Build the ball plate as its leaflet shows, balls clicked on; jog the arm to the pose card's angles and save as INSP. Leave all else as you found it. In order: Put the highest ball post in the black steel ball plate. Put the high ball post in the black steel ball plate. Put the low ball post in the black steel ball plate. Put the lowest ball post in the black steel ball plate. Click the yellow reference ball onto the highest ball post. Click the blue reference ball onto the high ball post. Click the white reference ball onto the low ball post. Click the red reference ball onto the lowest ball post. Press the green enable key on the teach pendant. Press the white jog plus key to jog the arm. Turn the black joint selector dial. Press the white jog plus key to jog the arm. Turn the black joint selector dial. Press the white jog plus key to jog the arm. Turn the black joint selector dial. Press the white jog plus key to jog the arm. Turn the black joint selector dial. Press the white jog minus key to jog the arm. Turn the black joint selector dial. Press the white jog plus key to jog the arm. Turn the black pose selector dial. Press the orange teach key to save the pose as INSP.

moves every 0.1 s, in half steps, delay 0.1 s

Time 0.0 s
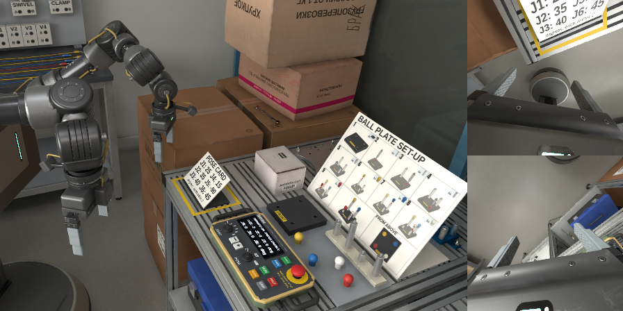C532 R437660423500600500515500599110e374599426 L457686547500600500485500401110e416616594

hold
R500498500 L500498500
R500490500e500490500 L500490500e500490500
R500480500e500480498 L500480500e500480500
R498468500e500468498 L500470500e500470502
R498462500e500462500 L498462500e500462500
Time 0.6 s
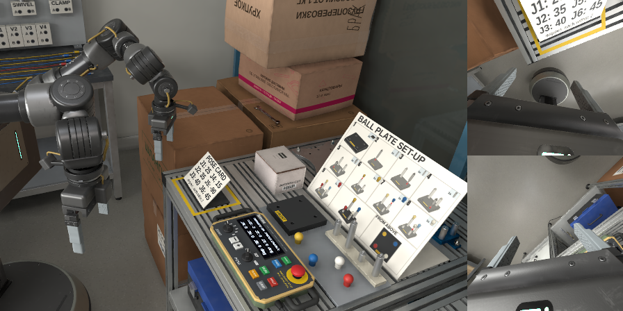C532 R437659423500600500515500599110e374597426 L457685547500600500485500401110e416614594

R500452500e501456506 L500452500e498454498
R500444500e503454512 L500444500e496452496
R500446500e503454510 L500446500e498452498
R500452500e500454502 L498452500e500454500
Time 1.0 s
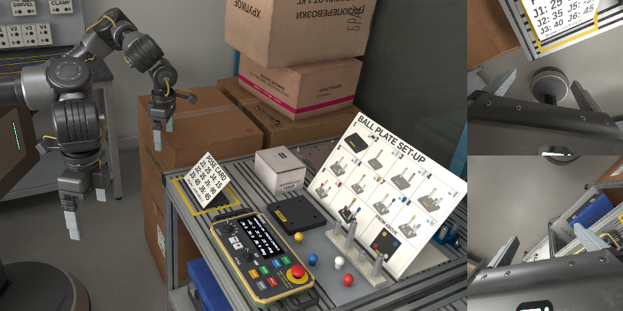C532 R437648423500600500515500599110e374589428 L457675547500600500485500401110e416605593

R500458500e500456498 L498458500e500456500
R500458500e500456500 L500458500e500456500
R500456500e500456500 L500454500e500456500
R500454500e500456500 L500452500e500456500
